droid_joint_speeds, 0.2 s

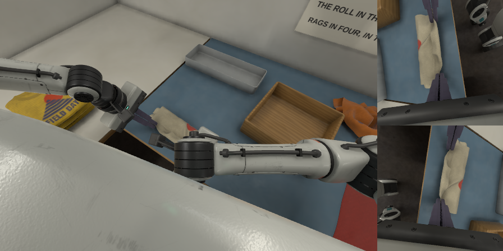R joints 65 1 -97 114 40 -98 32, 328 77 21, 40 9 -91, 91 -20 37, 2. L joints 95 79 -124 132 60 -46 -43, 377 260 20, 32 -25 -91, -91 20 -37, 2. Torso joints 376. Base. Head 22 58. Camera 134 26 510, 49 20 -85, 37 -93 0

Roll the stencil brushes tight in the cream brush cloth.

[-0.01, 0.00, -0.02, -0.02, -0.03, 0.02, -0.01, 0.97, -0.01, -0.01, 0.00, -0.01, -0.01, 0.01, 0.01, 0.97, 0.000, 0.000, 0.000, 0.00, 0.00, 0.00]
